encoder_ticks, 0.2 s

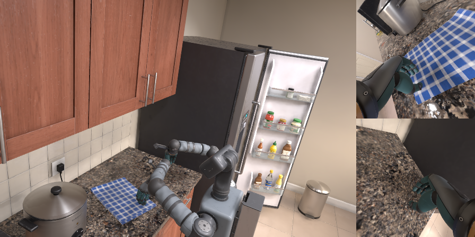R joints 112 55 -94 102 68 -109 97, 470 -310 1032, 0 0 -100, 50 -87 0, 31, tips 15 24 124, 21 70 125, 4 70 126, -12 71 122, -27 73 109. L joints 105 -12 -103 65 88 -113 142, 453 -35 951, 1 1 -100, -33 -94 -2, 32, tips 15 -24 124, 21 -70 125, 4 -70 125, -12 -71 122, -27 -73 109. Torso joints 671. Camera -118 1004 1886, 37 -86 -35, -89 -43 14
3326,2678,976,3208,2818,803,3155,31,15,24,124,21,70,125,4,70,126,-12,71,122,-27,73,109,3242,1910,878,2791,3044,763,3667,32,15,-24,124,21,-70,125,4,-70,125,-12,-71,122,-27,-73,109,671

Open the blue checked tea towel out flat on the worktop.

3325,2679,976,3210,2818,803,3157,30,15,24,124,21,70,125,4,70,125,-12,71,122,-27,72,109,3199,1909,896,2788,3000,754,3681,32,15,-23,124,21,-70,125,4,-70,125,-12,-71,122,-27,-73,109,672
